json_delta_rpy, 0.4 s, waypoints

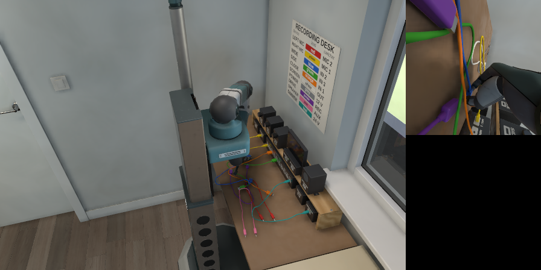R 257 290 12, 76 22 -61, -28 96 0, 8, tips 15 29 124, 16 59 126, 7 45 63. Base. Camera -180 -1004 1219, 11 79 -60, 97 -21 -9

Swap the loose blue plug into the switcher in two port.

{"arm": {"position": {"x": 5.4, "y": -5.5, "z": 38.5}, "rotation": {"roll": 0.4, "pitch": -0.5, "yaw": -1.1}, "grip": 0.00, "thumb": {"thumb_x": 1.8, "thumb_y": 19.2, "thumb_z": -5.8}, "index": {"index_x": 3.0, "index_y": -18.3, "index_z": -7.2}, "middle": {"middle_x": -0.1, "middle_y": -0.1, "middle_z": -0.5}}, "base": {"forward": 0.1, "left": 0.0, "turn_left": 0.0}}
